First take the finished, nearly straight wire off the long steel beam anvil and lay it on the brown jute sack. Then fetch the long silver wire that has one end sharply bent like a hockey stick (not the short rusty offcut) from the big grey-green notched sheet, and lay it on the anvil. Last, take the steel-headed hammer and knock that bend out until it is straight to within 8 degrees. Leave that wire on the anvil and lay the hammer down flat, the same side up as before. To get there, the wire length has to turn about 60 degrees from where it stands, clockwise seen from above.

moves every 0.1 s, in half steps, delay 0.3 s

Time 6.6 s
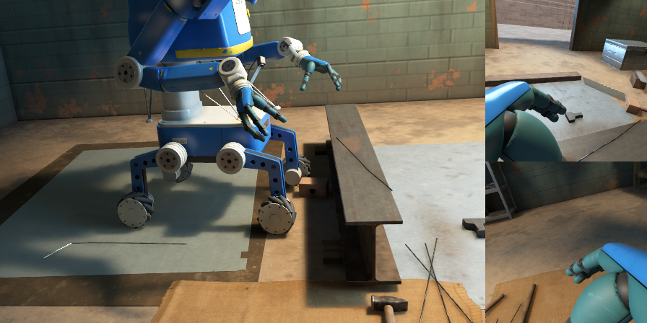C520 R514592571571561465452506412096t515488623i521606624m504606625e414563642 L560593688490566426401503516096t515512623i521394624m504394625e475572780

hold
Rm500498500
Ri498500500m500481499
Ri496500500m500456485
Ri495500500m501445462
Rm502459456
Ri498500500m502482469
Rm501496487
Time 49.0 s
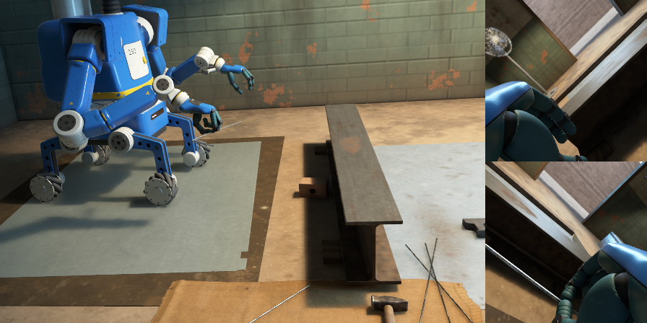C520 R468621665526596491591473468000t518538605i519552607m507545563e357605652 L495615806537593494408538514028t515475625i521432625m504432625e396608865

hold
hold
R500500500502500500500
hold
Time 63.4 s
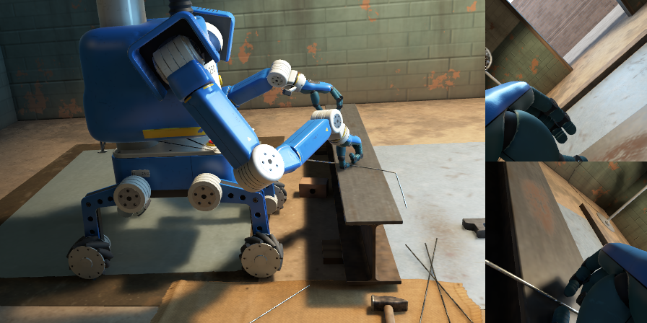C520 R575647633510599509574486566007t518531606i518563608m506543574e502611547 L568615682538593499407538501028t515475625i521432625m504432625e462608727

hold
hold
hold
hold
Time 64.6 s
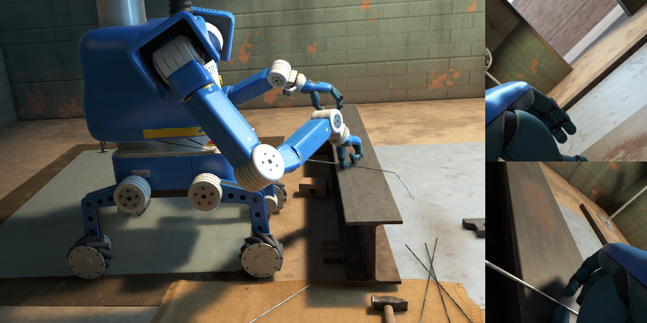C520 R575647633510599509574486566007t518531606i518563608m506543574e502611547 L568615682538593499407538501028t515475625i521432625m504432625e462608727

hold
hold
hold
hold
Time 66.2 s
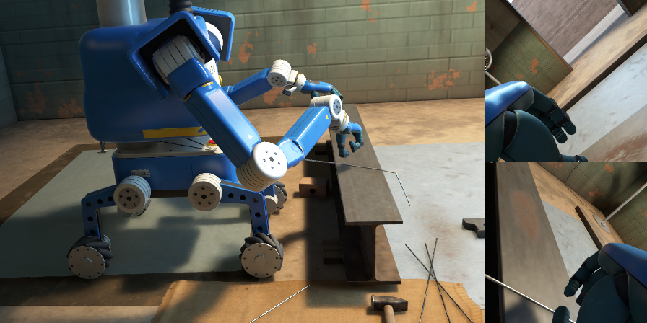C520 R574634626511599509575486565007t517531606i518563608m506543574e503607540 L568615682538593499407538501028t515475625i521432625m504432625e462608727

R492504381507526505500
R492506383507526505500
R493506385507526503500
R492508381505526503500
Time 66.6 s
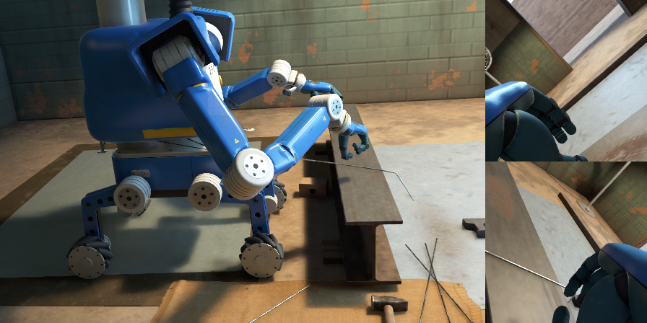C520 R573630604509599512584486553007t517531606i518563608m506543574e494606526 L568615682538593499407538501028t515475625i521432625m504432625e462608727

R490506384505524505500
R490506384507524505500
R490506384507526505500
R492506381507526503500
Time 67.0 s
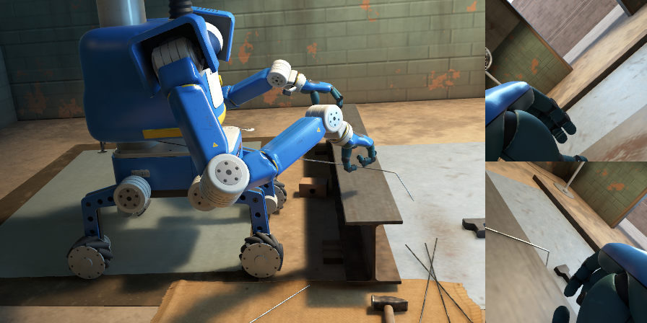C520 R571631581509598515592486537007t517531606i518563608m506543574e481604515 L568615682538593499407538501028t515475625i521432625m504432625e462608727

R492504383505526503500
R492506383507524503500
R492506381507526505500
R491506379507526505500
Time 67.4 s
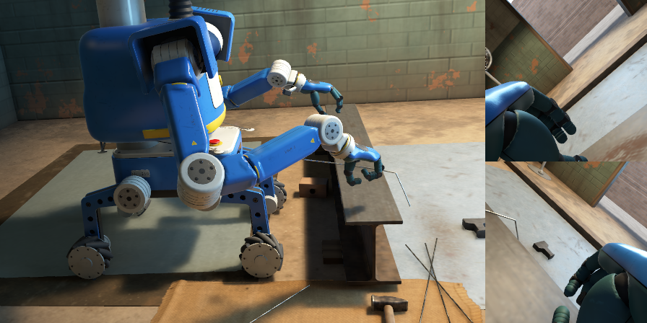C520 R570632558509598518597488520007t517531606i518563608m506543574e469600506 L568615682538593499407538501028t515475625i521432625m504432625e462608727

R490504384505526505500
R490506382505524505500
R491504386507524503500
R491504390507524503500
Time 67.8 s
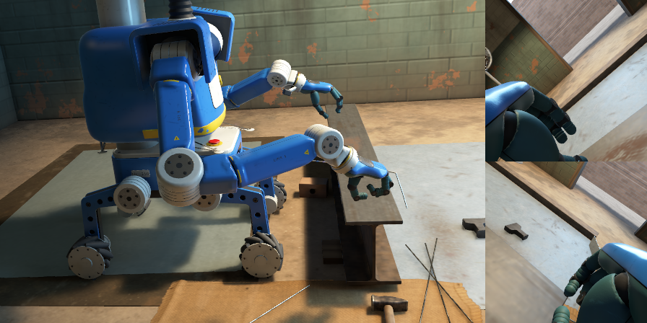C520 R568633536509597522599490503007t517531606i518563608m506543574e460595501 L568615682538593499407538501028t515475625i521432625m504432625e462608727

R491504396505524503500
R493504418503518504500
R495504442502512502500
R498502470
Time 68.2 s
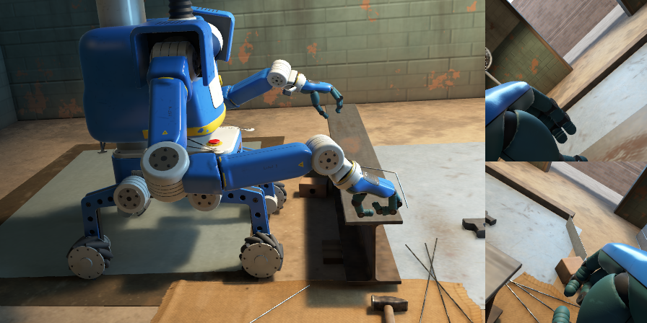C520 R567634513511596525599493486007t517531606i518563608m506543574e455590497 L568615682538593499407538501028t515475625i521432625m504432625e462608727

R498500490500504500500
hold
hold
hold
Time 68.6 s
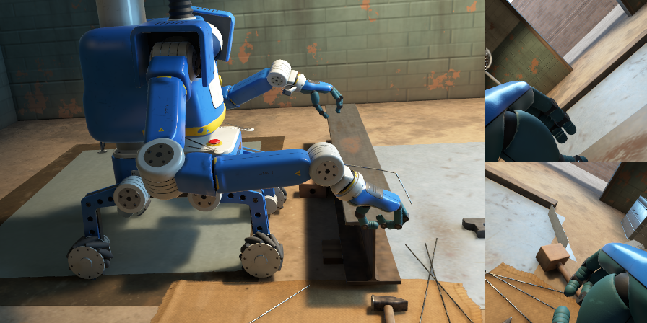C520 R566634500511596526597495477007t517531606i518563608m506543574e454588496 L568615682538593499407538501028t515475625i521432625m504432625e462608727

hold
hold
hold
R500498502
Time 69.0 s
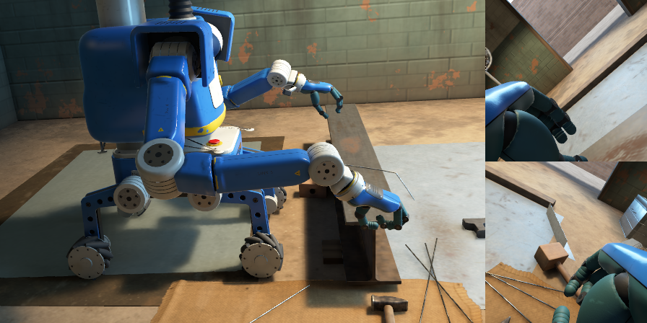C520 R566634500512596526597495476007t517531606i518563608m506543574e454588496 L568615682538593499407538501028t515475625i521432625m504432625e462608727

hold
hold
hold
hold
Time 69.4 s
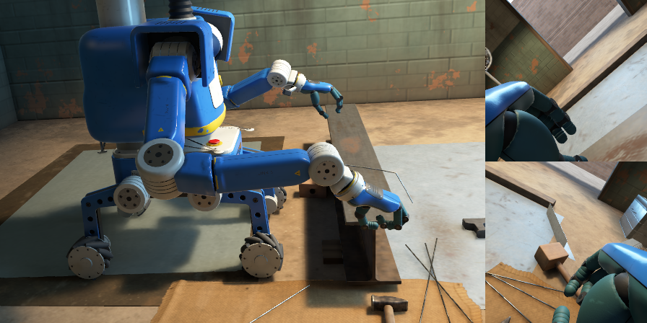C520 R566634500512596526597495476007t517531606i518563608m506543574e454588496 L568615682538593499407538501028t515475625i521432625m504432625e462608727

Rt500500501i500501501
Rt501494508i499508510m500501506
Rt501482517i498523517m499510530
Rt500468517i501535514m498538547
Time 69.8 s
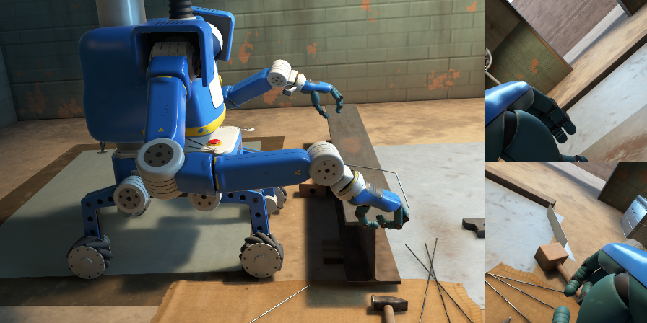C520 R566634501512596526597495476007t517531606i518563608m506543574e454588496 L568615682538593499407538501028t515475625i521432625m504432625e462608727

Rt500465509i503532505m498553542
Rt498476501i503515500m499548520
Rt497487498i503507499m500530504
Rm500514499
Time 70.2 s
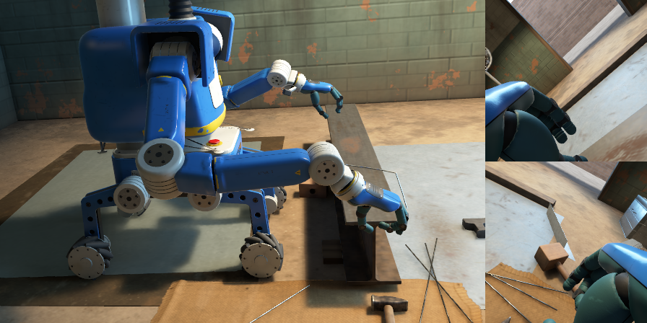C520 R566634500512596526597495476041t518513623i516587625m505553605e454588496 L568615682538593499407538501028t515475625i521432625m504432625e462608727

hold
hold
Rm500501500
hold
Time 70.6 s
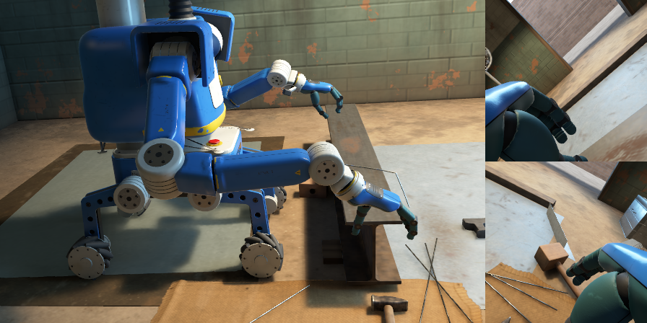C520 R566634500512596526597495476096t516488623i520605624m504604626e454588496 L568615682538593499407538501028t515475625i521432625m504432625e462608727

hold
hold
hold
hold
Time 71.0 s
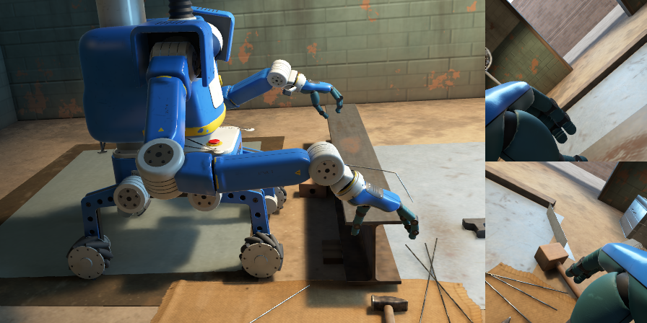C520 R566634500512596526597495476096t515488623i521604625m504606625e454588496 L568615682538593499407538501028t515475625i521432625m504432625e462608727

hold
hold
hold
hold
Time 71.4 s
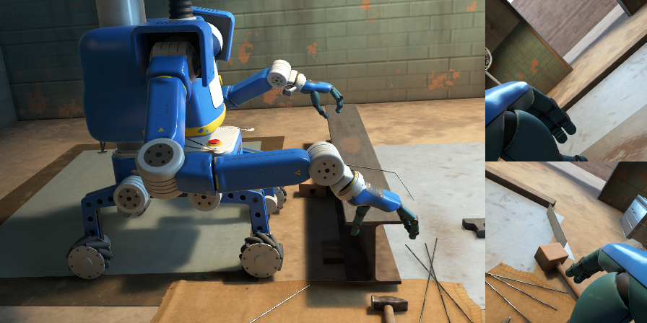C520 R566634500512596526597495476096t515488623i521604625m504606625e454588496 L568615682538593499407538501028t515475625i521432625m504432625e462608727

hold
hold
hold
hold
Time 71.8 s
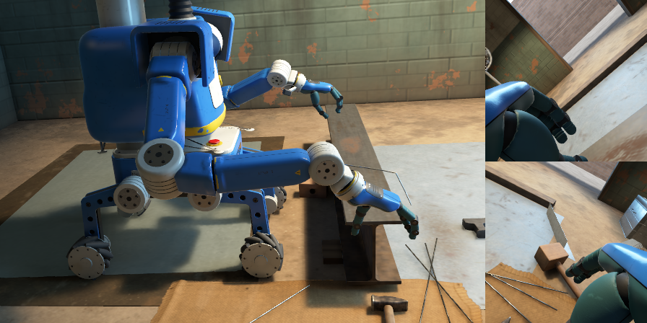C520 R566634500512596526597495476096t515488623i521604625m504606625e454588496 L568615682538593499407538501028t515475625i521432625m504432625e462608727

hold
hold
hold
hold
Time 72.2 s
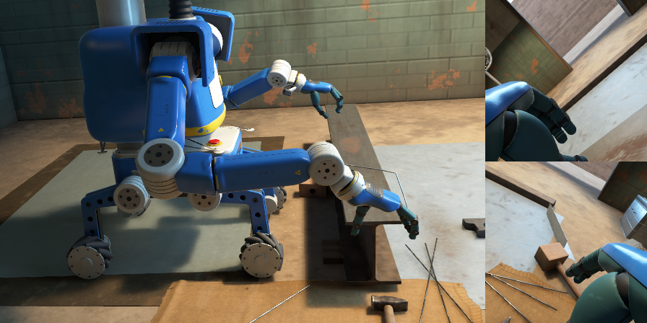C520 R566634500512596526597495476096t515488623i521604625m504606625e454588496 L568615682538593499407538501028t515475625i521432625m504432625e462608727

hold
hold
hold
hold
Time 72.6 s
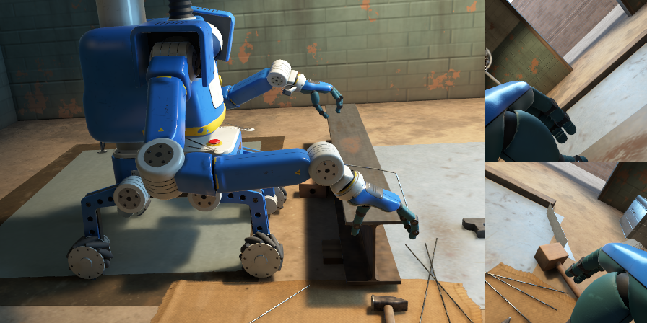C520 R566634500512596526597495476096t515488623i521604625m504606625e454588496 L568615682538593499407538501028t515475625i521432625m504432625e462608727

hold
hold
hold
hold
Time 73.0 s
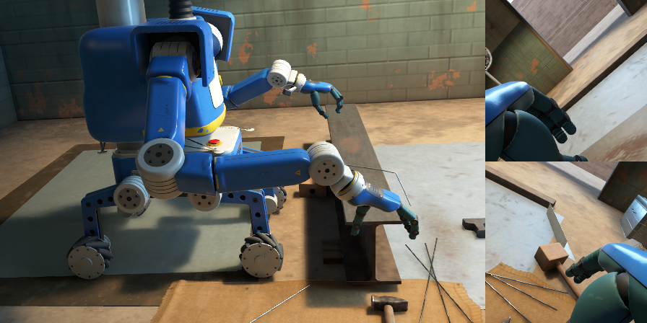C520 R566634500512596526597495476096t515488623i521604625m504606625e454588496 L568615682538593499407538501028t515475625i521432625m504432625e462608727

hold
hold
hold
hold
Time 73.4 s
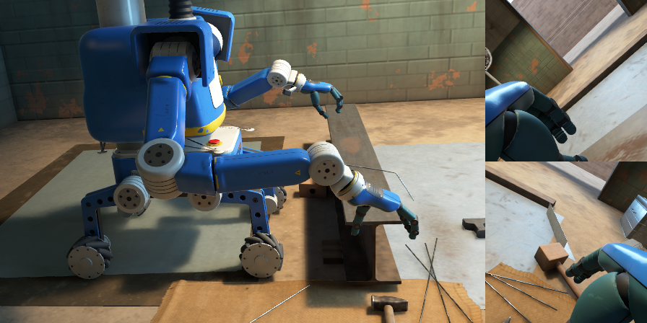C520 R566634500512596526597495476096t515488623i521604625m504606625e454588496 L568615682538593499407538501028t515475625i521432625m504432625e462608727

hold
hold
hold
hold
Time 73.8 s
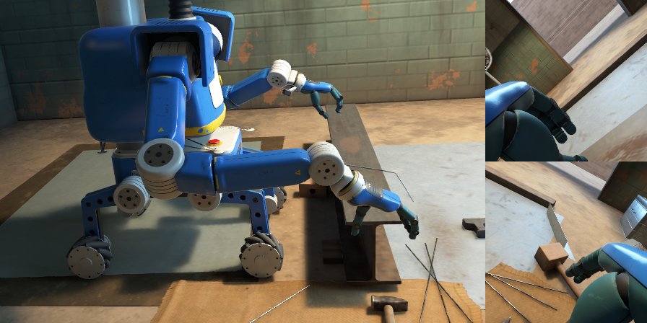C520 R566634500512596526597495476096t515488623i521604625m504606625e454588496 L568615682538593499407538501028t515475625i521432625m504432625e462608727

hold
hold
hold
hold
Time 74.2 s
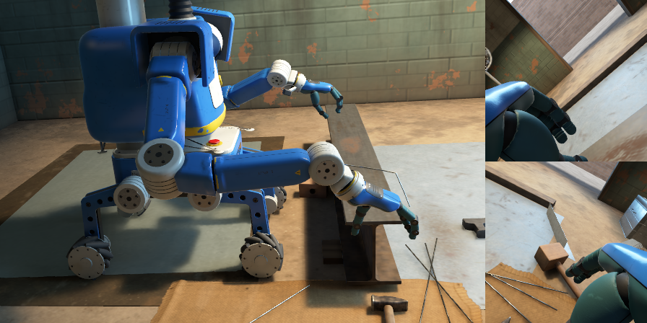C520 R566634500512596526597495476096t515488623i521604625m504606625e454588496 L568615682538593499407538501028t515475625i521432625m504432625e462608727

hold
hold
hold
hold
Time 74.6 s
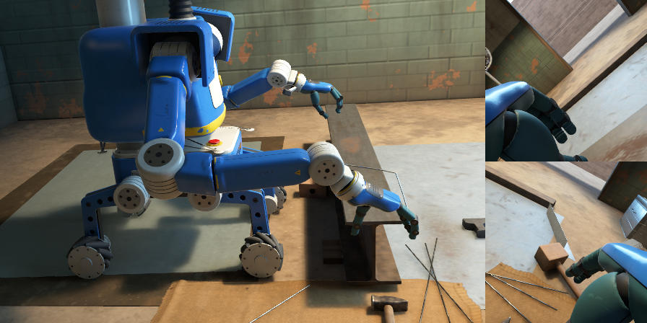C520 R566634500512596526597495476096t515488623i521604625m504606625e454588496 L568615682538593499407538501028t515475625i521432625m504432625e462608727

hold
hold
hold
hold
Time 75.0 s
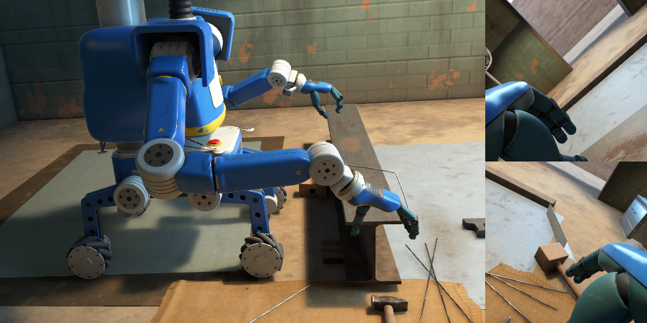C520 R566634500512596526597495476096t515488623i521604625m504606625e454588496 L568615682538593499407538501028t515475625i521432625m504432625e462608727

hold
hold
hold
hold
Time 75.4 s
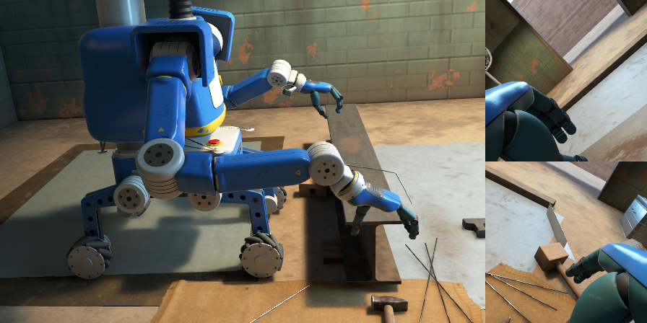C520 R566634500512596526597495476096t515488623i521604625m504606625e454588496 L568615682538593499407538501028t515475625i521432625m504432625e462608727

hold
hold
hold
hold
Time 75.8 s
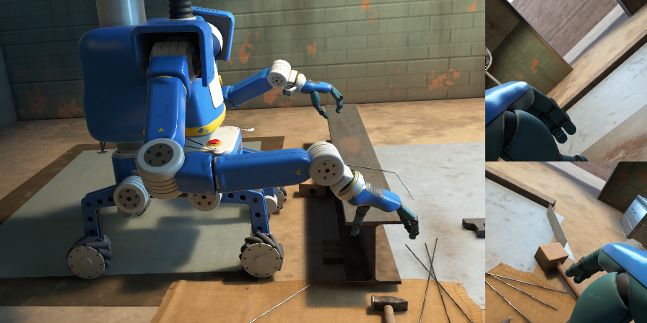C520 R566634500512596526597495476096t515488623i521604625m504606625e454588496 L568615682538593499407538501028t515475625i521432625m504432625e462608727

hold
hold
hold
hold
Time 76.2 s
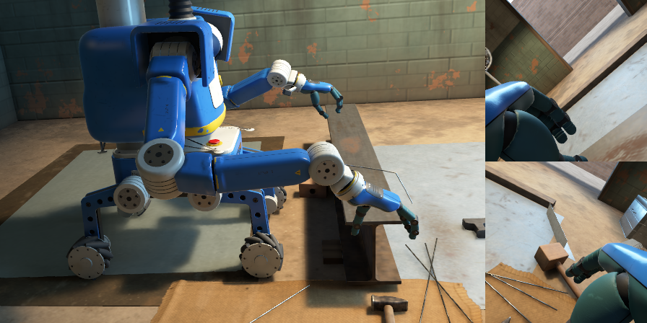C520 R566634500512596526597495476096t515488623i521604625m504606625e454588496 L568615682538593499407538501028t515475625i521432625m504432625e462608727

hold
hold
Le505494507
Le514474530
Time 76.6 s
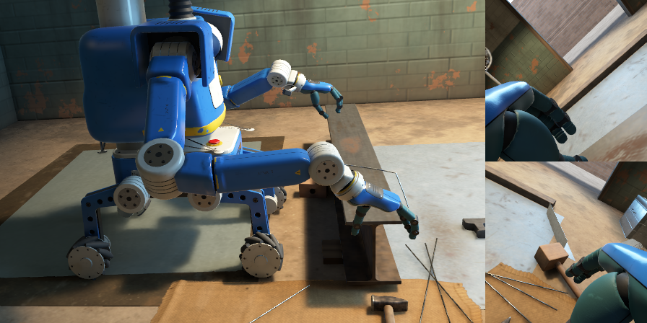C520 R566634500512596526597495476096t515488623i521604625m504606625e454588496 L568615682538593499407538501028t515475625i521432625m504432625e462608727

Le522452553
Le528440562
Le532434559
Le535432555
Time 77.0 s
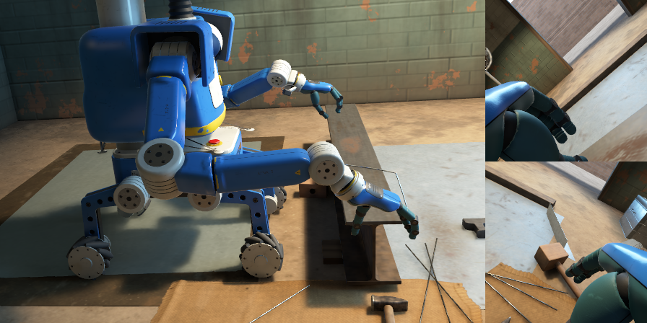C520 R566634500512596526597495476096t515488623i521604625m504606625e454588496 L568615682538593499407538501028t515475625i521432625m504432625e462606729

Le536428550
Le537430544
L498502498498498500500t500497499e534446530
L492506491496494501500t501489497i500505499m500502499e523486506
